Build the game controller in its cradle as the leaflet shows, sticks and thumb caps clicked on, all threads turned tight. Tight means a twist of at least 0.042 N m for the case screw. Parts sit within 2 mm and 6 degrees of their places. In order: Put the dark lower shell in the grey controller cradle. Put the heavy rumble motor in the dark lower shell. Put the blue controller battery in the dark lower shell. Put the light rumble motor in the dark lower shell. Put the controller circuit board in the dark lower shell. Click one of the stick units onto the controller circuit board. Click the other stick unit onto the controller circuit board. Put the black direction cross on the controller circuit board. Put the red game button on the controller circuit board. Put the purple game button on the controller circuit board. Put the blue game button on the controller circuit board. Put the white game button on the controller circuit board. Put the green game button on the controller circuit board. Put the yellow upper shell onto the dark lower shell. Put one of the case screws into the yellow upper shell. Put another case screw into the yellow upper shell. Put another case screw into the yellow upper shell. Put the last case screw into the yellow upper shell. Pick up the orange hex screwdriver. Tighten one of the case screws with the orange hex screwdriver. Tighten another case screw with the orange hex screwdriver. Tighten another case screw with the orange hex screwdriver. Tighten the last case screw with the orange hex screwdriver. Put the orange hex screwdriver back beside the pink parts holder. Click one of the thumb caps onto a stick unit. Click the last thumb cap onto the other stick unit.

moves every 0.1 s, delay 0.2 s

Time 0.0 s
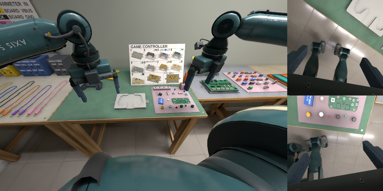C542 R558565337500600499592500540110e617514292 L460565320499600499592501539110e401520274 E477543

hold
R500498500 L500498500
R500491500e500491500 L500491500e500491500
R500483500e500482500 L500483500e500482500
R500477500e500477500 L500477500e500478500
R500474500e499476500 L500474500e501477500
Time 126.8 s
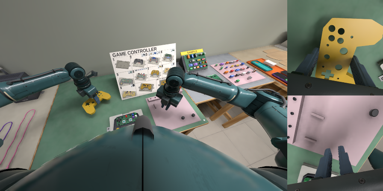C551 R529616322500600499580500440015e599569298 L427621336499600500581500441064e380554279 E500552

L557492500500543500500e531503533
L553493502500537500500e532502531
L546495501500529500500e531502526
L535496501500519499500e525500519
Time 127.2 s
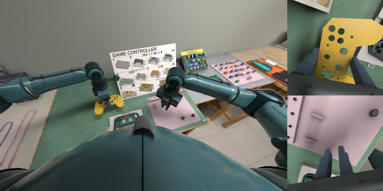C551 R529616322500600499580500440015e599569298 L451618333500600499532499405064e390555291 E500552

L524497501500510499500e517500512
L513498500500504499500
hold
L500499500500500500500
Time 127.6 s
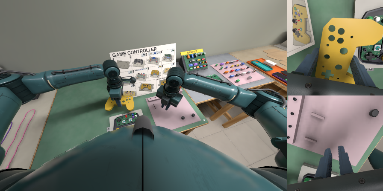C551 R529616322500600499580500440015e599569298 L467616333500600499501499400064e400555300 E500552

hold
L500500501
B499500508
B496499523
B493499540
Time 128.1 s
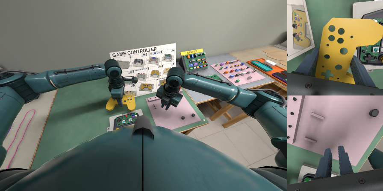C551 R529616322500600499580500440015e599569298 L468616333500600499500499400064e401555300 E500552

B491498553
B490498561
B489498563
B490498558
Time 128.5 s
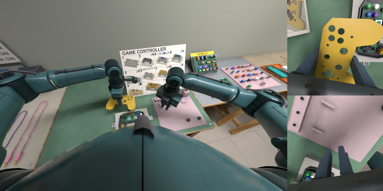C551 R529616322500600499580500440015e599569298 L468616333500600499500499400064e401555300 E500552

B492498547
B495499531
L501500500 B498500514
hold
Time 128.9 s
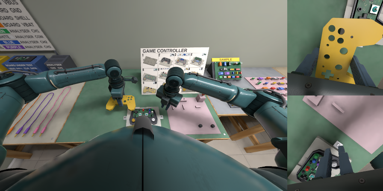C551 R529616322500600499580499440015e600569298 L468616334500600499500499400064e401555301 E500552

hold
hold
hold
hold
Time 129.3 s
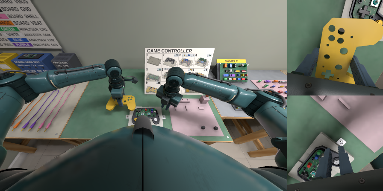C551 R529616322500600499580500440015e599569298 L469616333500600499500499400064e401555300 E500552

R508500504 L508501497
R517500509500499500500 L518502493
R528501516500498500500 L530503489
R537501521500497500503 L540504486
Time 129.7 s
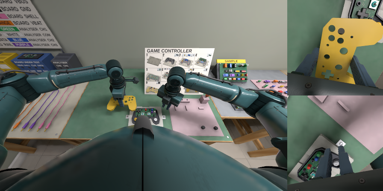C551 R532616324500600499581500441015e602568297 L472616332500600499500499400064e404556302 E500552

R543501524500496500500 L547505483
R546501525500495500500 L549506482
R547502525500495500500 L545508483
R547502525500496500500 L538510486500500500500
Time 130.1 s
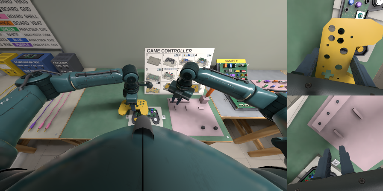C551 R547616333500600499583500445018e609565292 L489618326500600499500499400064e414559306 E500552

R543504524501497499500 L524513491
R536507520501497499500 L510514496
R522511513 L502509499500500500500
R509513505500500500500 L500503500
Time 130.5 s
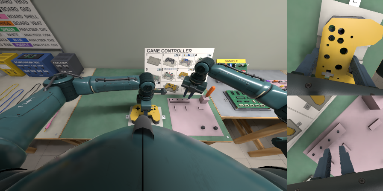C551 R568618345500600499587500450018e615561287 L503624321500600499500499400064e429564309 E500552

R502509501
hold
hold
hold
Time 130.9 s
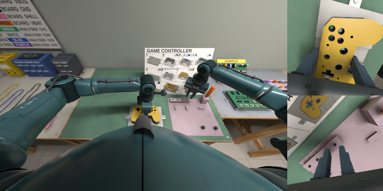C551 R571622347500600499587500450018e615562286 L503625321499600499500499400064e429564309 E500552

hold
hold
R500500501
Re500496502
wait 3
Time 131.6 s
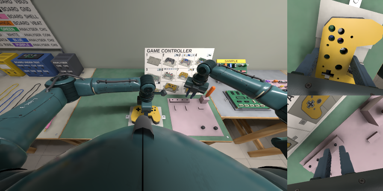C551 R571622347500600499587500450018e615561287 L503625321499600499500499400064e429564309 E500552

L500504500
L500507501501500500500
L500507500
L500504500
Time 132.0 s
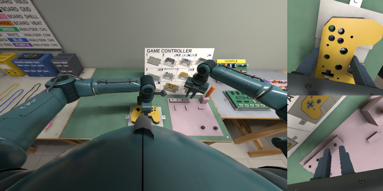C551 R571622347500600499587500450018e615561287 L503626321499600499500499400064e429565309 E500552

L500504500
L500504500e499500500
Le499498501
L500500501
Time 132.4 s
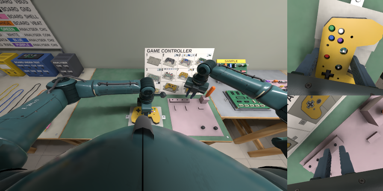C551 R571622347500600499587500450018e615561287 L503628321499600500500500400064e429566309 E500552

hold
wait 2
L500501500
L500502500
L500502500
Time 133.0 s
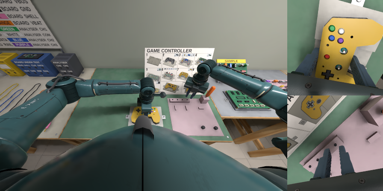C551 R571622347500600499587500450018e615561287 L503628321499600500500500400064e429565309 E500552

L500502500
hold
L500501500500500499511
hold
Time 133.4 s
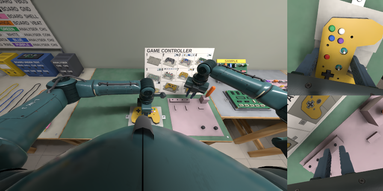C551 R571622347500600499587500450018e615561287 L503629321499600500500500400064e429566309 E500552

L500500500
hold
hold
hold
R500506500500500500494 L500491500
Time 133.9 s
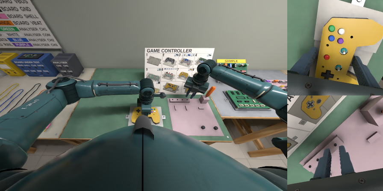C551 R571622347500600499587500450018e615561287 L503629321500600500500500400075e429566309 E500552

R501512500 L497481499
R501515500 L486475498
R500515500 L473474496
R499512500 L460479495
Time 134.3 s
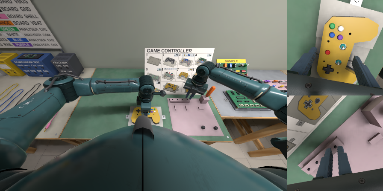C551 R571625347500600499587500450012e615562287 L502624321500600500500500400075e428564309 E500552

R500509499 L451486494
L447489494
R500501500500500500494 L447490493e452486477
L447490493e453484473
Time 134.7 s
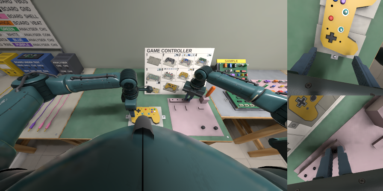C551 R571630347500600499587500450012e614564287 L483616319501600500500500400075e412559305 E500552

L447489494
L447489494
L448490494
L451490494
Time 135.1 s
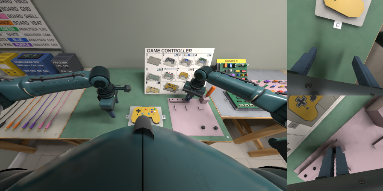C551 R571630347500600499587500450006e614564287 L460611316501600500500500400075e391553293 E500552

L456491495
L467494496
L479496497
L490498499
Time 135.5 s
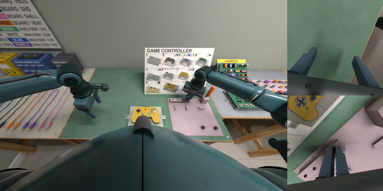C551 R571630347500600499587500450006e614564287 L439607313501600500500500400075e376547275 E500552

L497499500
hold
hold
R500490500
R498479500
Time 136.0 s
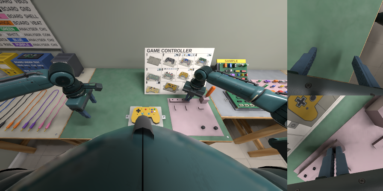C551 R571630347500600499587500450006e614564287 L435606312500600500500500400075e373546270 E500552

R486473495
R471475490
R457484486500501500500
R448494482500503500500e483505516
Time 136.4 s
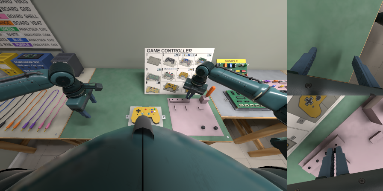C551 R568623346500600499587500450006e615562287 L435606312500600500500500400075e373546270 E500552

R444498480500503500500
R444498480500503501500
R443499480500503501500
R443499480499503500500
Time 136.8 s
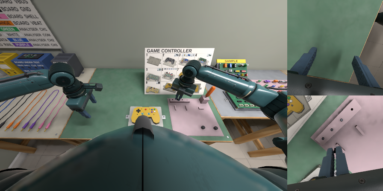C551 R544618337500600500585500447006e605566295 L435606312500600500500500400075e373546270 E500552

R444499480499504500500
R444499480500504501500e460509518
R444499480500503501500e457507517
R445498481500502500500
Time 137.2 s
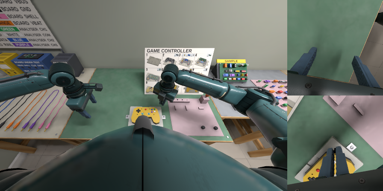C551 R523618329500600499582499443006e592570302 L435606312500600500500500400075e373546270 E500552

R447500482500502500500
R452503483
R470509489500501501500
R487514495
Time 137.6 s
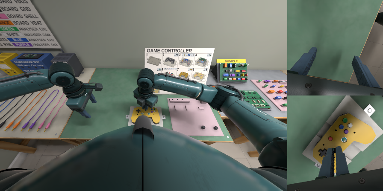C551 R499617320500600499580499440006e572573308 L435606312500600500500500400075e373546270 E500552

R497511499
R499504500500500500500
hold
hold
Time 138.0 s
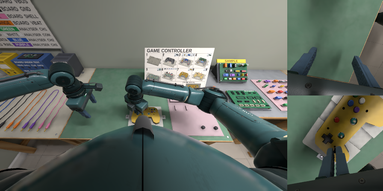C551 R490621317499600499579500439006e564576307 L435606312500600500500500400075e373546270 E500552

hold
R501501500
R501502500
R500504500
R500504501
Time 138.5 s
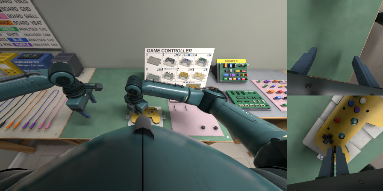C551 R490622317500600499579500439006e564576307 L435606312500600500500500400075e373546270 E500552

R500504500
R500504500
R500503500
hold
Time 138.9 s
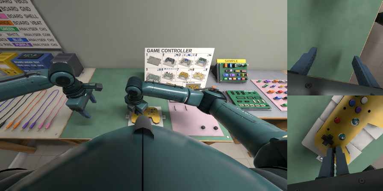C551 R490624317500600499579500439006e564577307 L435606312500600500500500400075e373546270 E500552

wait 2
R500501500
R500502500
R500503500
R500503500
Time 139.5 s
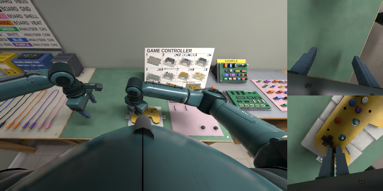C551 R490624317500600499579500439006e564577306 L435606312500600500500500400075e373546270 E500552

R500502500
R500501500500500499510
R500500500500500499506
R500500500500500500500
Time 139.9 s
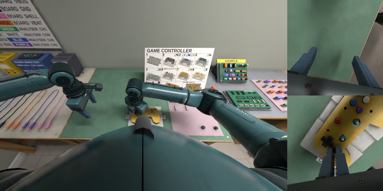C551 R490625317500600499579500439006e564578306 L435606312500600500500500400075e373546270 E500552

hold
hold
hold
R501491500
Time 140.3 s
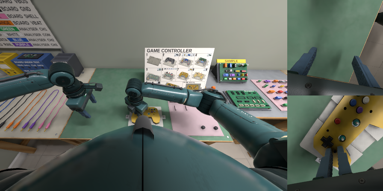C551 R490625317500600499579499439012e564578306 L435606312500600500500500400075e373546270 E500552

R504483501
R517481507e516488504
R532484513
R543490517
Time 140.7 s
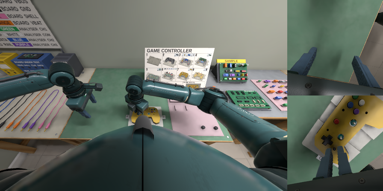C551 R492621317500600499579499439012e565576307 L435606312500600500500500400075e373546270 E500552

R548497519500500500503
R549500520
R550500520
R550500519
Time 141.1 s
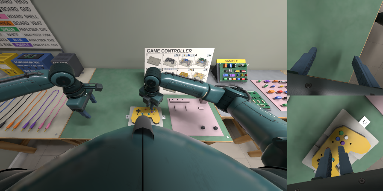C551 R511618325500600499579500439015e580572306 L435606312500600500500500400075e373546270 E500552

R550500519e534488486
R550500520e532487485
R550499520500499500503e528488485
R550500520e526489484
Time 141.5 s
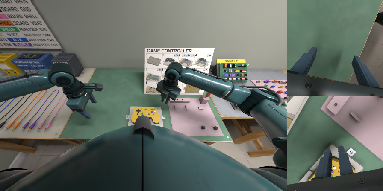C551 R533618334500600499579500439015e597568300 L435606312500600500500500400075e373546270 E500552

R549500519
R546502518
R539506515
R524511509
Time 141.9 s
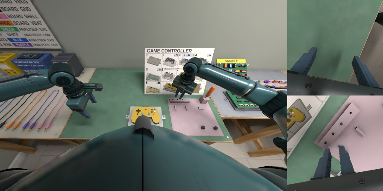C551 R554617343499600499580500440018e608563293 L435606312500600500500500400075e373546270 E500552

R510513504
R502509501
R500503500
hold
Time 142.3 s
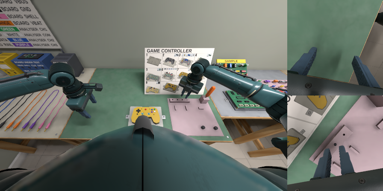C551 R563622347499600499580500440018e612563290 L435606312500600500500500400075e373546270 E500552

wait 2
R500506500500500500494
R500512500
R500515500
R500514500
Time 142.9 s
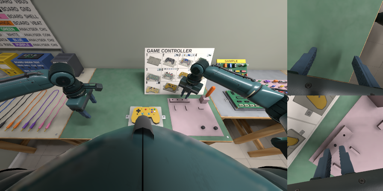C551 R563623347499600499580500440017e611564290 L435606312500600500500500400075e373546270 E500552

R500512500
R500509500
hold
R500501500
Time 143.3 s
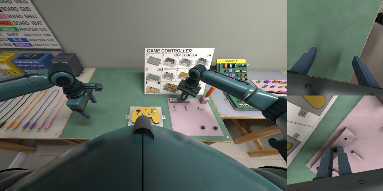C551 R563629347499600499580500440012e611566289 L435606312500600500500500400075e373546270 E500552

R500500500500500500495
hold
hold
hold
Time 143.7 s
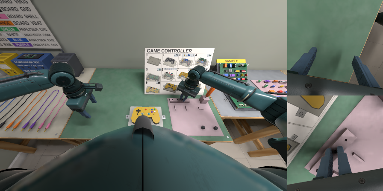C551 R563630347499600499580500440007e610567289 L435606312500600500500500400075e373546270 E500552

hold
R500500500501500500497
hold
hold
R500500500500500500507
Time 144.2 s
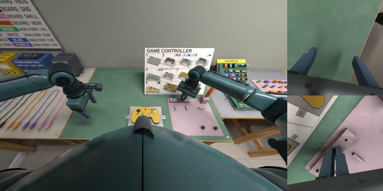C551 R563630347499600500580500440005e610566289 L435606312500600500500500400075e373546270 E500552

R500498500
R500490500
R498481499
R487474496500498500500
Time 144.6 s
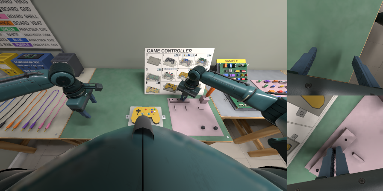C551 R563630347499600500580500440006e611566289 L435606312500600500500500400075e373546270 E500552

R474474493499495500500e494492511
R460483489499490500500
R449493485500485500500
R444498483500480500500
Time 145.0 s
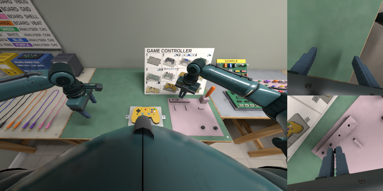C551 R555619345500600500583500444006e610563291 L435606312500600500500500400075e373546270 E500552

R444499484500477500500
R444498485500476501500
R444498484500476501500e465502520
R444498484500478500500
